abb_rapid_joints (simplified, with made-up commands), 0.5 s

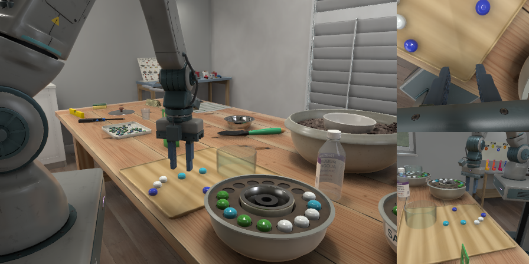R joints -22 27 21 127 -21 29 4, 360 251 114, 0 0 -100, 82 -57 0, 34. Torso joints 436. Camera 235 -447 398, 23 94 -27, 97 -25 -2
MoveAbsJ [-21.9,27.2,21.1,127.4,-20.7,28.6,4.0], v10, fine, tool0;
g_MoveTo 33.8;
Set_torso [436.3];

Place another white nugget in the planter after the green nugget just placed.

MoveAbsJ [-42.6,36.7,14.9,119.5,-21.1,25.8,25.8], v300, fine, tool0;
